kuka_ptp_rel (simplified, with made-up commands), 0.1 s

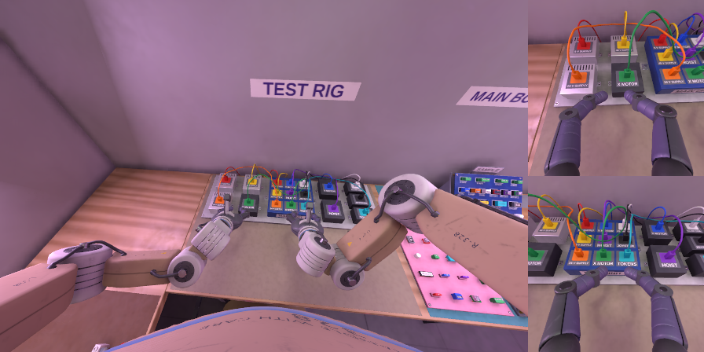R joints 67 5 -146 103 81 -98 158, 412 -136 934, 79 -9 -61, -11 -99 1, 24, tips 0 -20 146, 0 20 147. L joints 35 22 -92 104 50 -71 130, 432 103 927, 75 -9 -66, -9 -100 3, 24, tips 0 20 146, 0 -20 147. Torso joints 623. Base. Head 0 48. Camera 94 0 1491, 67 0 -75, 0 -100 0

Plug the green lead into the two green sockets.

R: PTP_REL {A1 0.40, A2 -0.37, A3 -0.60, A4 0.29, A5 -0.02, A6 -0.41, A7 0.70}
R: GRIP(24.0)
L: PTP_REL {A1 0.02, A2 -0.12, A3 -0.17, A4 -0.13, A5 0.17, A6 0.03, A7 -0.01}
L: GRIP(23.5)
